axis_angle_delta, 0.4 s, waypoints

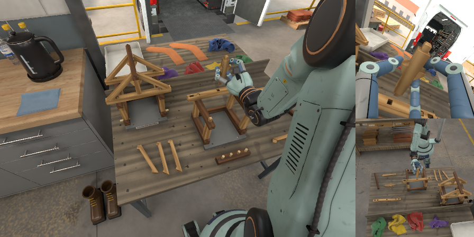R 530 -166 1120, 100 4 0, 4 -100 1, 38, tips 0 -32 147, 19 12 145, -22 14 145. Base. Head -17 53. Camera 43 188 1526, 58 -18 -80, -30 -96 0

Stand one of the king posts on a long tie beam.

position: 0.0 0.0 -2.0; gripper: 2.3; thumb: 0.0 1.7 -0.5; index: 0.1 -1.0 -0.2; middle: 0.4 -1.4 -0.4
base: 0.0 0.1 0.0
